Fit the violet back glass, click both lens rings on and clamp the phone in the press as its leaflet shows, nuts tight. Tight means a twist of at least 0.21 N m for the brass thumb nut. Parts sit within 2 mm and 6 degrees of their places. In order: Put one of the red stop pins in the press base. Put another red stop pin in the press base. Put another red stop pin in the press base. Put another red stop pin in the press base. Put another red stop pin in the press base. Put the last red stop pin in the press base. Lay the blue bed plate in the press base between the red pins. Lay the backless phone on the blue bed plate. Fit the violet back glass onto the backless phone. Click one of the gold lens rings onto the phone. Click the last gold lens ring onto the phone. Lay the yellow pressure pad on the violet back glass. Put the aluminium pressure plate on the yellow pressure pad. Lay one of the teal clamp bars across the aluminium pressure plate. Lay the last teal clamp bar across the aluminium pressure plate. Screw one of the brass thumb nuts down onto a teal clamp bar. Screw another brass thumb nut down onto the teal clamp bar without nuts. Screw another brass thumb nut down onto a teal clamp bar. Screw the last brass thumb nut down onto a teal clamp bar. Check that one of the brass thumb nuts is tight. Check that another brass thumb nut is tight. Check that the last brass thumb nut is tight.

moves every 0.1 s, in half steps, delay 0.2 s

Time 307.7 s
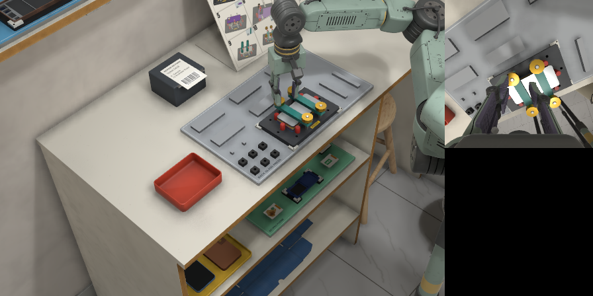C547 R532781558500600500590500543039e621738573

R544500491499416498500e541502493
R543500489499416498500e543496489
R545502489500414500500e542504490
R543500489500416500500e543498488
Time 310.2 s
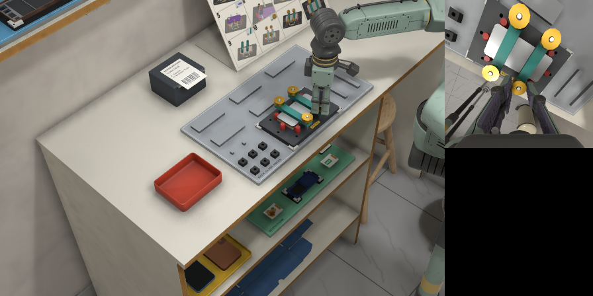C547 R553786553500600500527500596027e642732566

R498500501500494500500e503502501
hold
hold
hold
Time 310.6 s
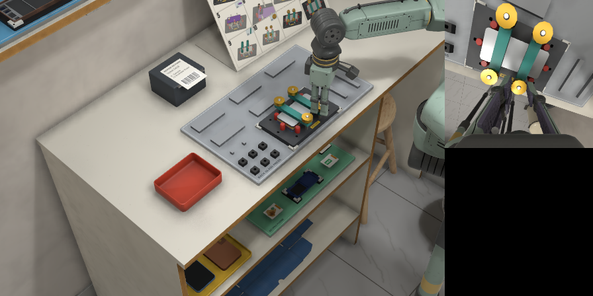C547 R554786553500600500535500594027e643730565

hold
R498500501500498500510
R498500501500498500509
hold
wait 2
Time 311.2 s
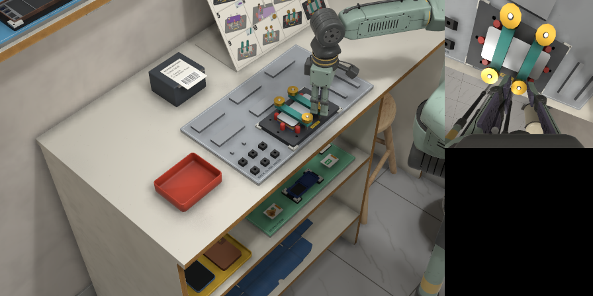C547 R553786553501600500534500594036e642730565

R500496500
R500490500501500502500
R500482500
R498476496500500500503
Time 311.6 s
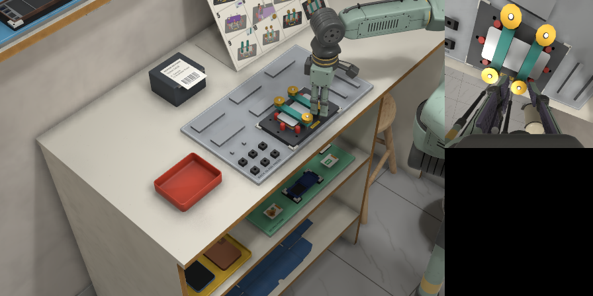C547 R553785553500600500534500594036e643730565

R480478480500500500503e473494508
R459486461e447508524
R451500454e435510527
R455512457e443502519
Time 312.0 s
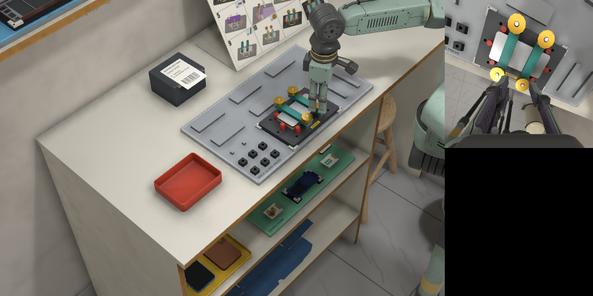C547 R549781549500600500534500594039e638730567

R475520474
R491522491
R500518500
R500512500
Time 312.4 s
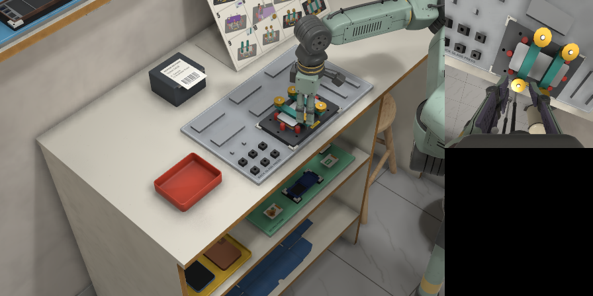C547 R543784543500600500534500594039e629731569

R500506500
hold
hold
hold
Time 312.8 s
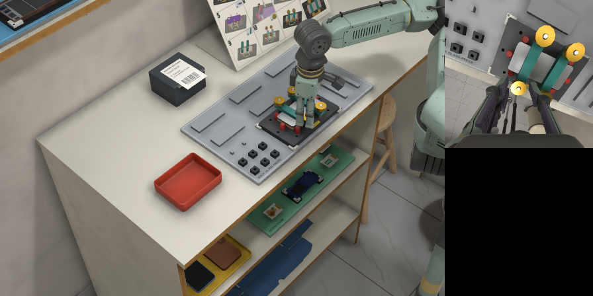C547 R543786543500600500534500594039e630732570

hold
R500500500500512500471
R501500502500526500500
R501500502500532500500
R500500500500532500500e500500500
R501500502500534500500e498514505
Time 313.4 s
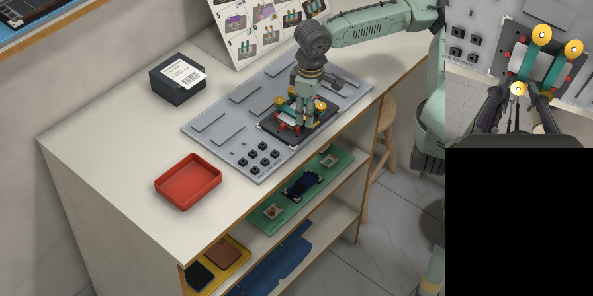C547 R543786543500600500545500590029e630730569

R499500503500530500500
R500500500500500500500e500500500
hold
hold
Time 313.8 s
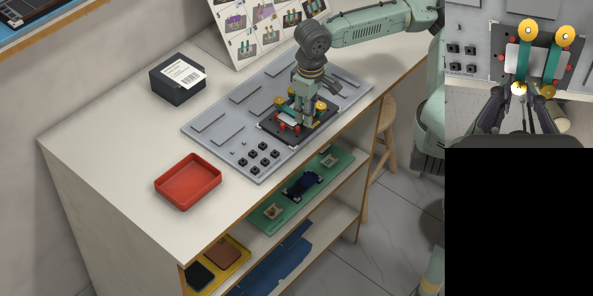C547 R543786543500600500561500579028e630732570

hold
hold
R500500500500498500510
R500500500500498500509
hold
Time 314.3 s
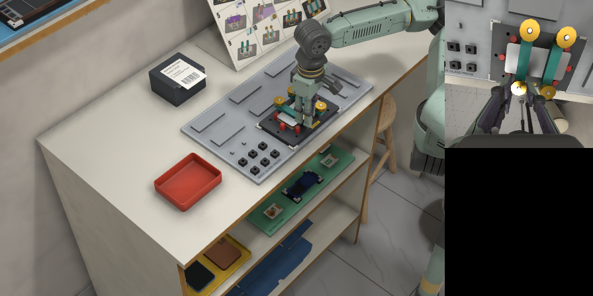C547 R543786543500600500557500582027e630731570

R500500500500500500500
hold
R500496500
R500492500
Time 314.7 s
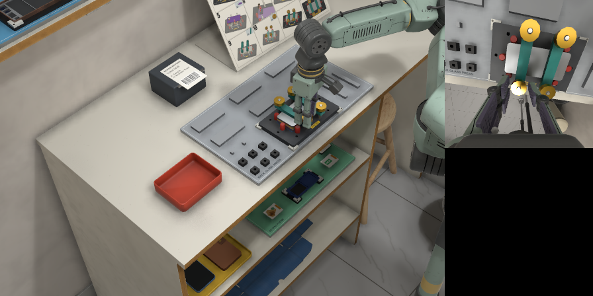C547 R543786543500600500557500582036e630731570

R500486500
R500480500502500499503
R495478522502500499503
R486480552
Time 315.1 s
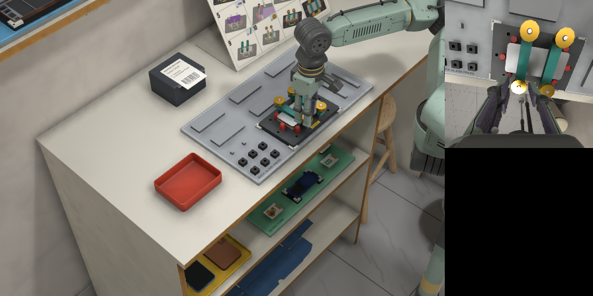C547 R543784543500600500557500582036e630730569

R477488582e494508505
R472496600e488510508
R475504596500500500500e484514509
R479512581e484516509
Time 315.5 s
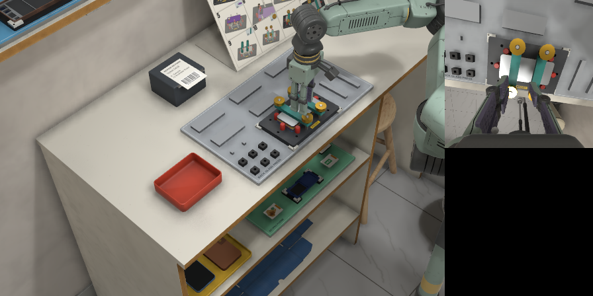C547 R540780556500600500557500582039e628732570

R487518554
R494522525
R498520505
R500516500
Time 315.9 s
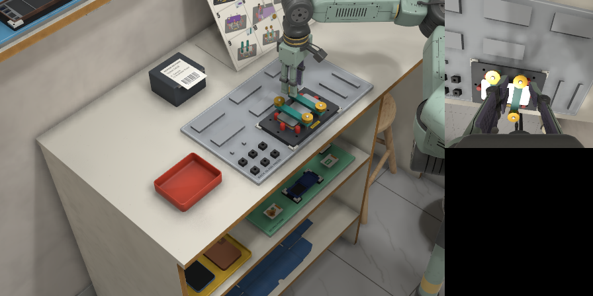C547 R536783570500600499557500582039e625735572

R499510498
hold
hold
hold
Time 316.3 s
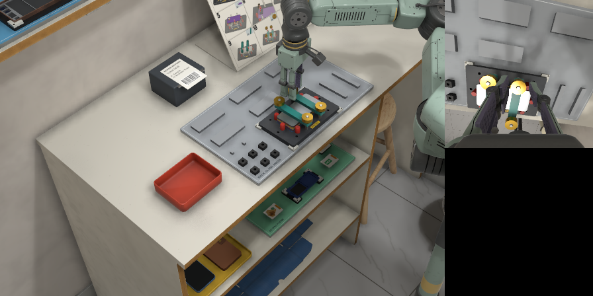C547 R536786570500600500557500582039e626736572

hold
R501500502500512500471
R501500502500526500500
R501500502500534500500
R500500500500532500500e502486495
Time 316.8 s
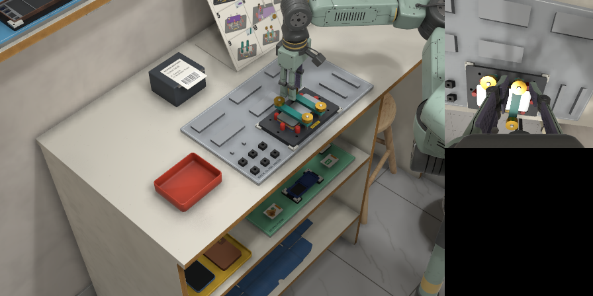C547 R536786570500600500561500579036e626735572

R501500502500532500500
R501500502500530500500
R501500502500520500500
R500500500500496500500
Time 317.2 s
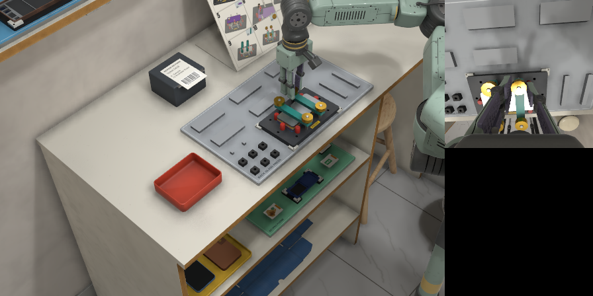C547 R536786570500600500578500563028e626733571

hold
hold
hold
hold
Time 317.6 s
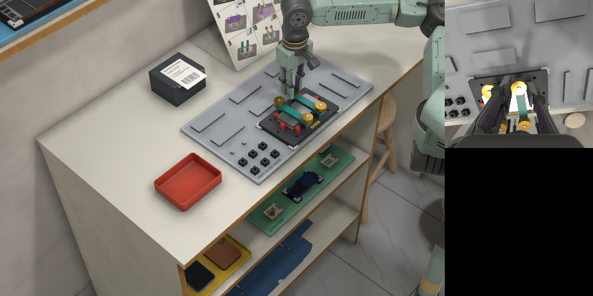C547 R536786570500600500579500561027e626734571

R500500500500498500510
R500500500500498500509
hold
hold
R500498500
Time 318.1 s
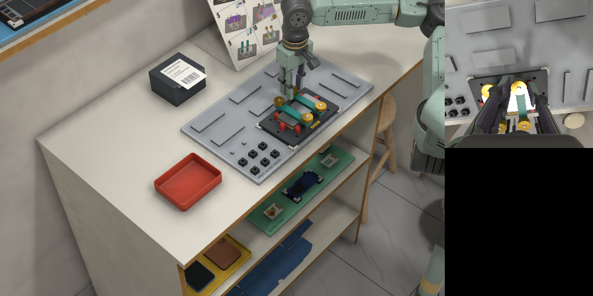C547 R536786570500600500579500562036e626734571

R500488500
R500474500500500500534
R504460500
R510448502e506474489
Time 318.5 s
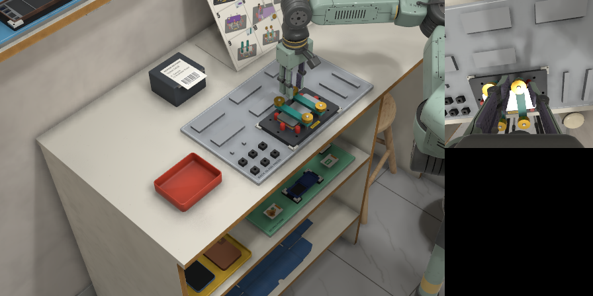C547 R536784570500600500578500562038e626733571

R516440506e511468484
R521432508
R529430511
R535434511
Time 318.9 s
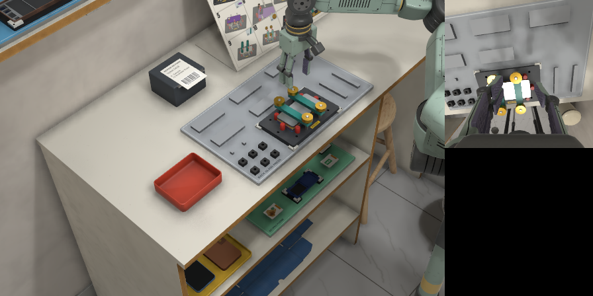C547 R539771571500600500578500562069e628727568

R534444511
R528456509
R516474506
R508490503e504488494
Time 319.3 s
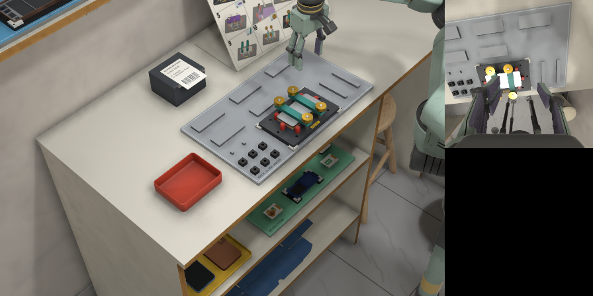C547 R546759573499600500578501562070e632724566

Re500490496
hold
hold
hold
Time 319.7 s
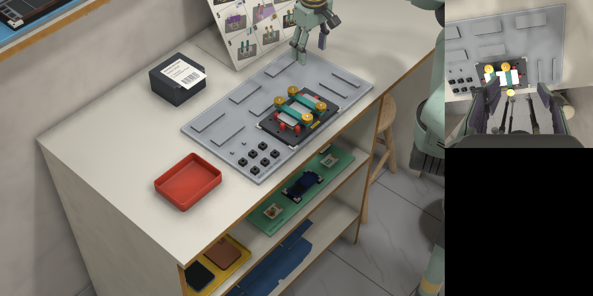C547 R547758574500600500578500562070e633722565

hold
hold
hold
hold
